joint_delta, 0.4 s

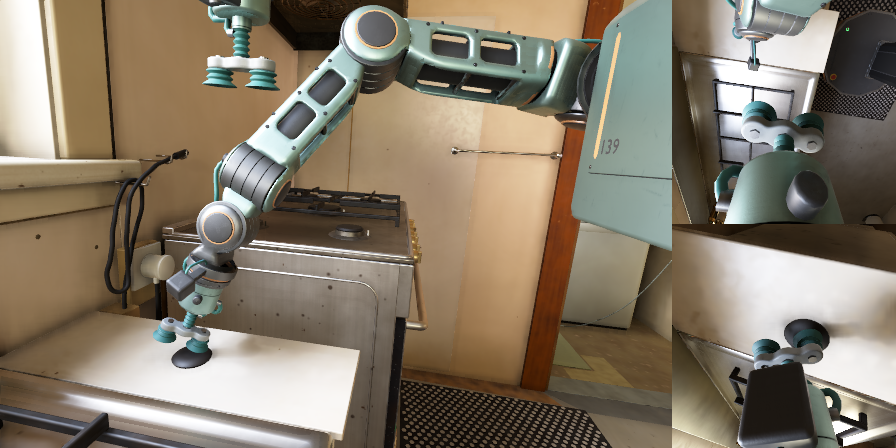R joints 101 -9 24 71 18 -7 73, 658 -37 23, 35 12 -93, -87 -32 -37, 0. L joints 146 2 42 96 34 -48 91, 524 45 365, 4 -6 -100, -99 11 -5, 40. Torso joints 731. Camera 364 379 304, 17 -97 -20, -98 -18 5

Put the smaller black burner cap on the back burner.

R484498496487498503497500
